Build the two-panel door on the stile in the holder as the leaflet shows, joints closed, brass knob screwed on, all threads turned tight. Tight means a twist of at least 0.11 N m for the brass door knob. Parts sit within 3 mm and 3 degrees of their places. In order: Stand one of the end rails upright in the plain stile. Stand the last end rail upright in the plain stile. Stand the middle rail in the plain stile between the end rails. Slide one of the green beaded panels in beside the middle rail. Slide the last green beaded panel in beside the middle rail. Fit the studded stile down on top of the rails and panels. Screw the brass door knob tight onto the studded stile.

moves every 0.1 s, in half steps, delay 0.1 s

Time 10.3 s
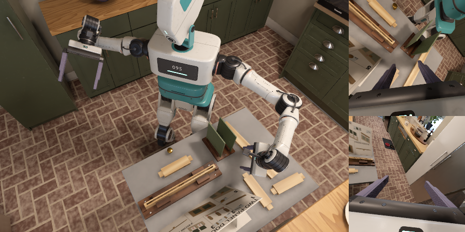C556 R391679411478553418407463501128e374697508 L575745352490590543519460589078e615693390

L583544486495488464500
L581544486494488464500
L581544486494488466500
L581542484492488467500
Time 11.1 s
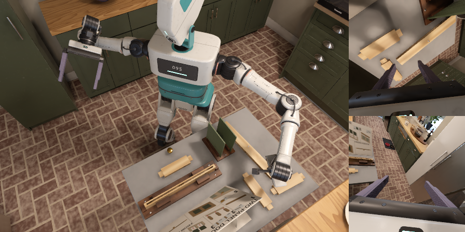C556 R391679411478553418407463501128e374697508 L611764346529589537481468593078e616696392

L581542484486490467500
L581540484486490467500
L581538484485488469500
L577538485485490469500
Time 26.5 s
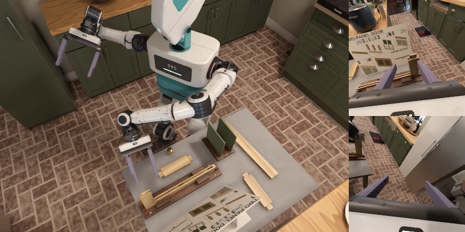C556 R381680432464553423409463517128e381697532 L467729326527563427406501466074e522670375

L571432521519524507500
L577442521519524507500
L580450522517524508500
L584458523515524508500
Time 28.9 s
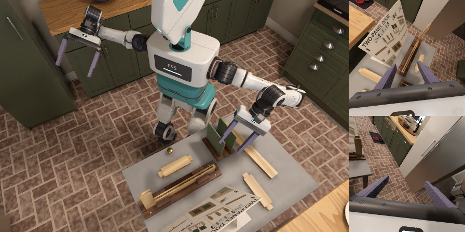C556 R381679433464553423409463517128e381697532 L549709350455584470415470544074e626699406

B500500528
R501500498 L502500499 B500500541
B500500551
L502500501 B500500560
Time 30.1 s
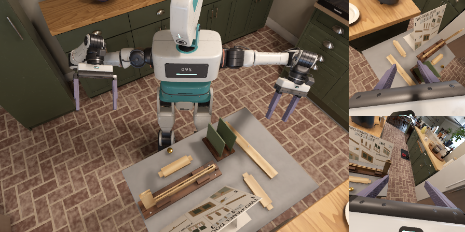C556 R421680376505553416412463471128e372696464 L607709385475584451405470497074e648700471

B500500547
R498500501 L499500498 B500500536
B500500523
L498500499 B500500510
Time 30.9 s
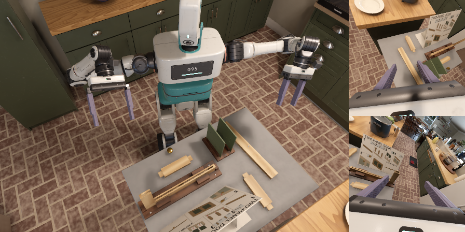C556 R438679363519553417418463457128e377697441 L621709402483584448406470482074e648699494

hold
hold
R508508493502500493500
R521516485504498484500
R532526476505498474500
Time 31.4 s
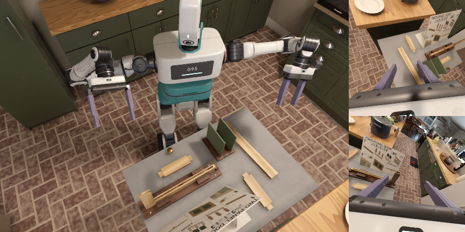C556 R440681362521553418417466456128e377697441 L621709402483584448406470482074e648699494

R540532467506496465500
R544534466508496462500
R543532468508496462500
R540526472506498465500
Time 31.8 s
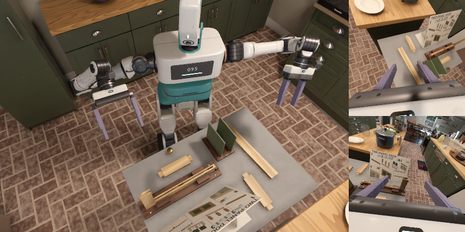C556 R449687355537550421412490453128e380707436 L621709402483584448406470482074e648699494

R536522473504498463460
R532516476504498463460
R527510477504500463460
R523504481504500463500
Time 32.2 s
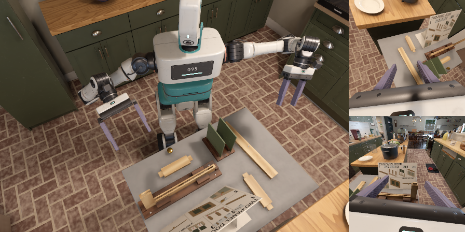C556 R456692349551540424414517452128e385721432 L621709402483584448406470482074e648699494

R521500485503500462460
R517494487501502462479
R513492488502504464500
R514490490502502464500
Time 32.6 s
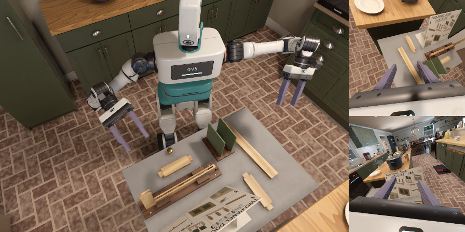C556 R460691346559526424422541453078e392734431 L621709402483584448406470482074e648699494

R514492490501502462500
R511492488501502462500
R511494488504504463500
R512498490505504467500
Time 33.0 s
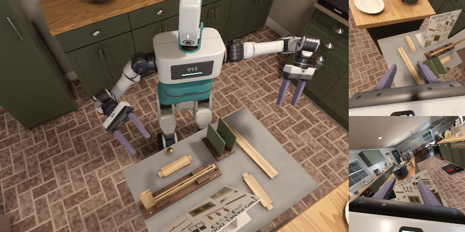C556 R463689343563509423436562455078e400745432 L621709402483584448406470482074e648699494

R515506494508504471500
R515514495513504475500
R516522497517504480500
R517534501521504487500
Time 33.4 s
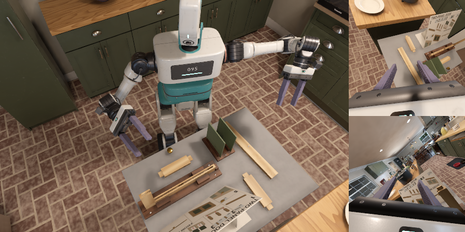C556 R466691342562502421450578463078e407752433 L621709402483584448406470482074e648699494

R518544505527504492500
R521552506530502495500
R521558508533502499500
R522562512536502502500
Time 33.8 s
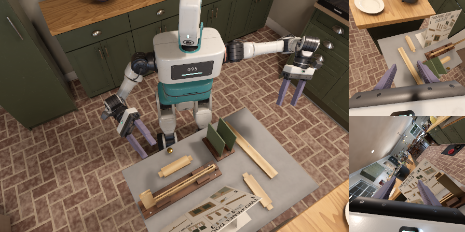C556 R470701343560514422454587481078e409754433 L621709402483584448406470482074e648699494

R521564515538502503500
R521566515539502505500
R521566515539502505500
R521564515538502503500
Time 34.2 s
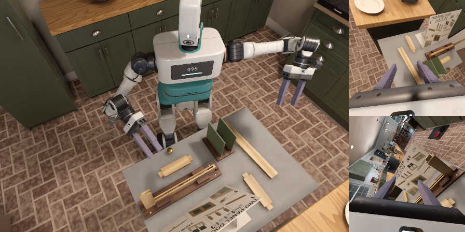C556 R475716346558537428452587507078e407751430 L621709402483584448406470482074e648699494

R521564515537502504500
R524564516537502504500
R522564517538502503500
R522562517538502503500
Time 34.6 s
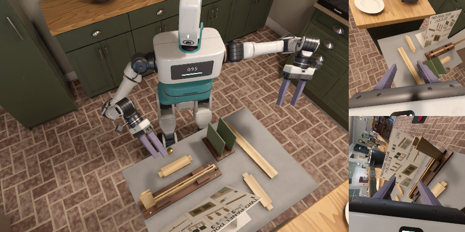C556 R480730349556557440451581532078e408748425 L621709402483584448406470482074e648699494

R522562518538502503500
R522562518537502504500
R522562518537502504500
R522560518538502503500
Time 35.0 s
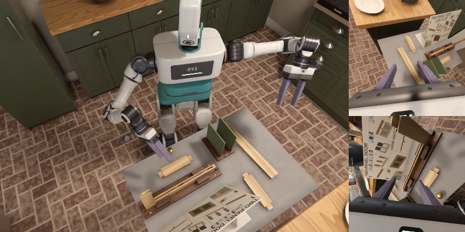C556 R485743353553573458450567554078e411747420 L621709402483584448406470482074e648699494

R523560520538502503500
R523560520537502504500e515496481
R522558518537502504500e507490481
R520558519537504504500e503484480
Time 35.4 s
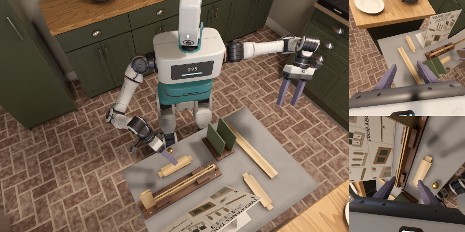C556 R490757357551584480449548572078e416747415 L621709402483584448406470482074e648699494

R520558519538504501500e509490483
R520556519538502501500e522500483
R523556520537502504500e524498482
R525554520537502504500e519494480
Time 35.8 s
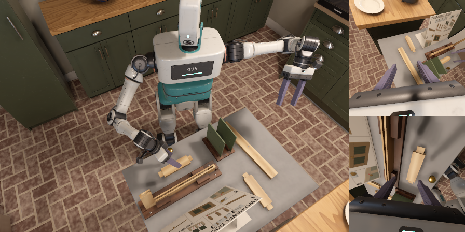C556 R494769361549587504450524583078e418745411 L621709402483584448406470482074e648699494

R522552518534502502500e524498482
R517542516528502502500
R512530511520502503500
R506516507511502501500
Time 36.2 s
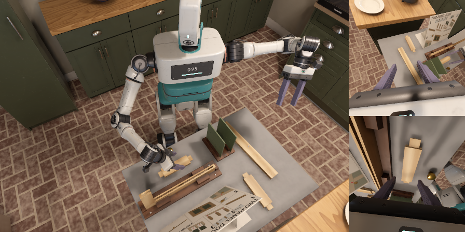C556 R499779365548584524451503587078e424745407 L621709402483584448406470482074e648699494

hold
hold
hold
R500518500
R502538499
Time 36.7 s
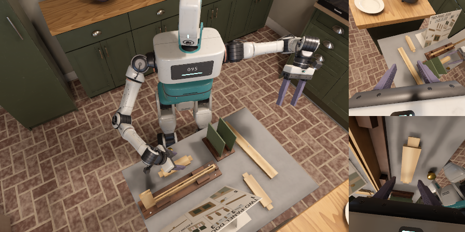C556 R499781366548584526452500588078e425745407 L621709402483584448406470482074e648699494

R502546499
R501540498
R500530500
R500520500
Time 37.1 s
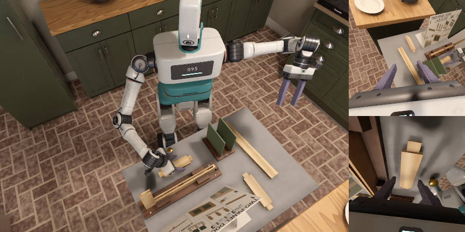C556 R500789365548584526452500588078e426747409 L621709402483584448406470482074e648699494

R500510500
hold
hold
R500500500500500500460
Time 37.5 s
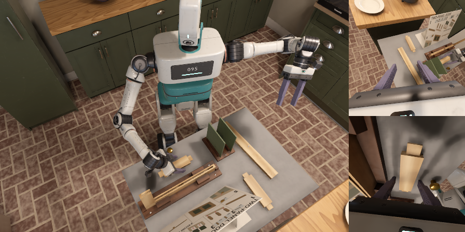C556 R500792366548584526452500588078e426748409 L621709402483584448406470482074e648699494

R500500500500500500460
R500500500500500500460
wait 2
R500500500500500500460
R500500500500500500490
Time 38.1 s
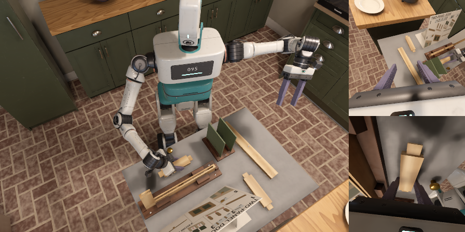C556 R500792366548584526452500588049e426748409 L621709402483584448406470482074e648699494

R500500500500500500490
R500494500500500500490
R500484500
R499466498
R500448500
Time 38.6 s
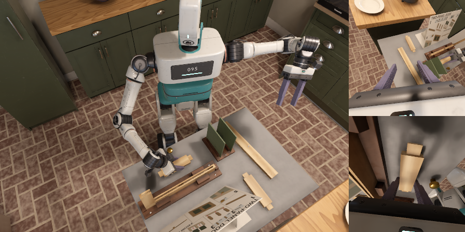C556 R500790366548584526452500588049e425748409 L621709402483584448406470482074e648699494

R500446500
R500460500
R500476500
hold
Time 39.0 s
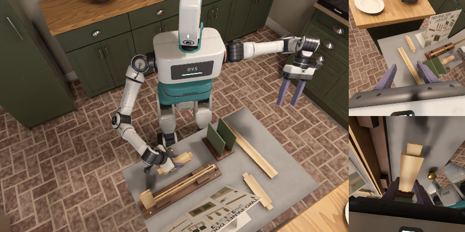C556 R500780365548584526452500588049e425745406 L621709402483584448406470482074e648699494

hold
hold
R504492499494496500500
R507482496485490500500
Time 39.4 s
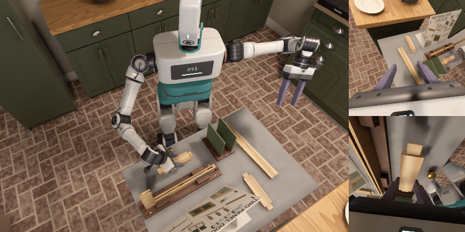C556 R500779366548584526451501587049e425744406 L621709402483584448406470482074e648699494

R511472495477486501500
R513466494470482498500
R513464494466480500500
R515464494468480499500
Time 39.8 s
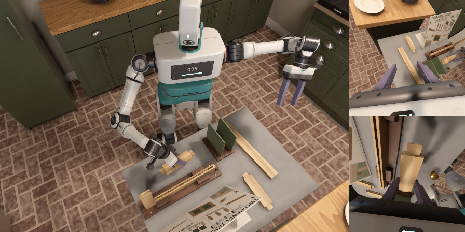C556 R502773364546588515442517579049e424743405 L621709402483584448406470482074e648699494

R517462493468480499500
R517460493468480499500
R517460493468480499500
R517462493468480497500
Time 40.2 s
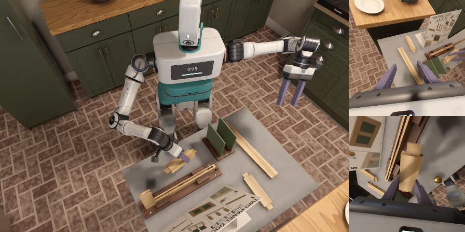C556 R506765363544590500431535563049e423740404 L621709402483584448406470482074e648699494

R517462493468480497500
R515462494466480500500
R517460493466480500500
R519460492468480499500
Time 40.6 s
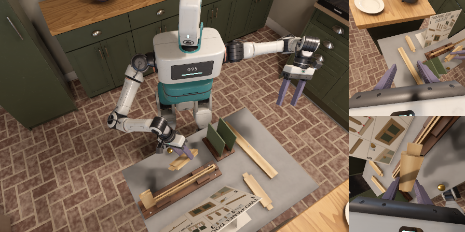C556 R509756361546587484423548541049e422738402 L621709402483584448406470482074e648699494

R519464494469480501500
R521468494468482503500
R525472493468482503500
R527476494468482505500
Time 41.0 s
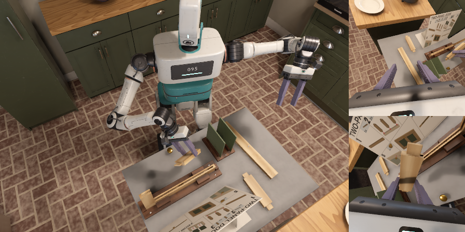C556 R513749360548582470418554517049e422736400 L621709402483584448406470482074e648699494

R529480493469482507500
R531486493467484510500
R535490492468484512500
R538492493469484514500
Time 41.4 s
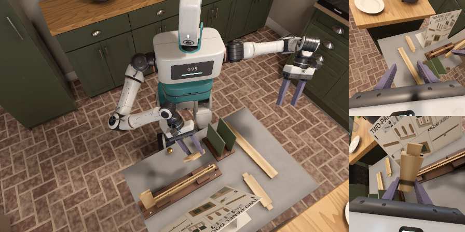C556 R520745358547577457413550493049e425734398 L621709402483584448406470482074e648699494

R538496493469486514500
R538496493467486514500
R538496493467486516500
R539496492469486515500
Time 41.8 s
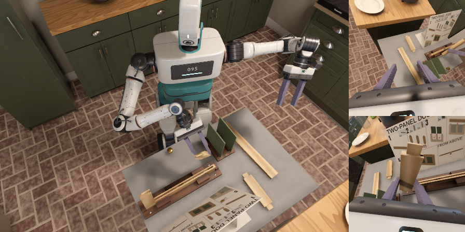C556 R528744356545570444410535473049e431733395 L621709402483584448406470482074e648699494

R538498493469486514500
R536498494469486514500
R530502495469488515500
R522512496470490519500e516488489
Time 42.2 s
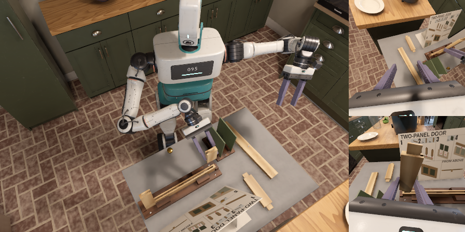C556 R537744355543561433411516457049e438731392 L621709402483584448406470482074e648699494

R516528497477492515500e501454477
R508540500486494508500e492418467
R499542498495498504500e493418471
R498536499e498438480
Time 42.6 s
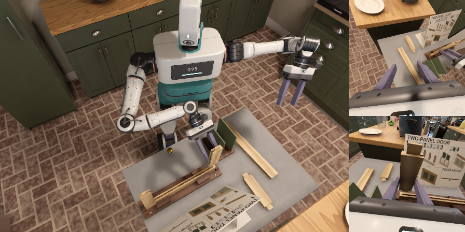C556 R540750354541553426413500452049e439722387 L621709402483584448406470482074e648699494

R498522501e501466489
R498506501
hold
hold
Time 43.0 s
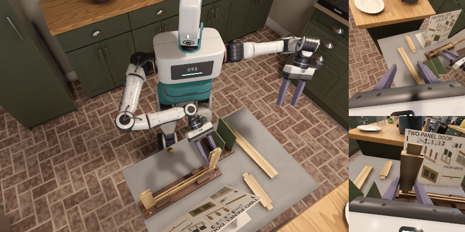C556 R539754354541554427412501452049e439714385 L621709402483584448406470482074e648699494

R500506500
R500512500501500502500e501492498
R500516500e505482494
R500516500e506472492
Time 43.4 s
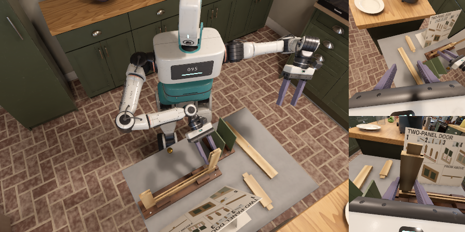C556 R539756354541555427413500452049e439713385 L621709402483584448406470482074e648699494

R500516500e510472493
R501516502e512468492
R501522502e514464492
R500524500e521458492
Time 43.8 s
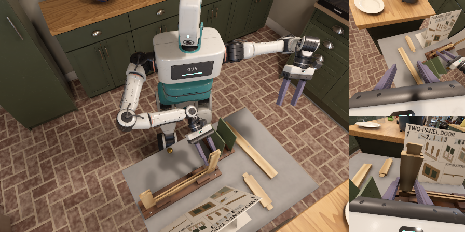C556 R539760354541555427412500452049e441707383 L621709402483584448406470482074e648699494

R500520500e519458492
R498514501e515470495
Re508484498
hold
